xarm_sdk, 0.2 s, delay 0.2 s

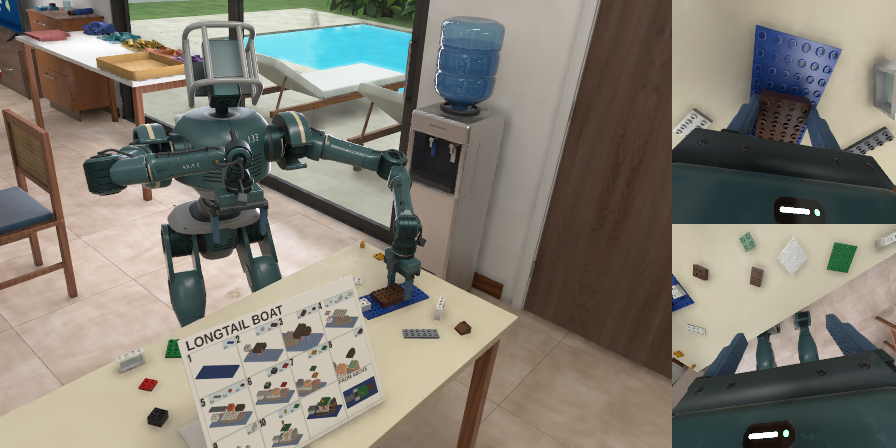R 408 -79 269, 0 0 -100, 0 -100 0, 110. L 477 379 27, 1 0 -100, 99 11 1, 62. Base. Camera 1630 -479 967, -78 43 -46, 45 89 6
right.set_servo_cartesian([407.6, -78.7, 269.2, -179.9, -0.1, 0.1])
right.set_gripper_position(850)
left.set_servo_cartesian([476.5, 378.8, 26.5, 179.6, -0.1, 96.2])
left.set_gripper_position(482)
base.move(0.0, 0.0, 0.0)

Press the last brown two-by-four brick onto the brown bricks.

right.set_servo_cartesian([408.8, -78.0, 268.5, -180.0, 0.0, 0.1])
left.set_servo_cartesian([476.5, 378.9, 16.4, 179.8, -0.1, 96.1])
left.set_gripper_position(343)
base.move(0.1, -0.1, 0.0)
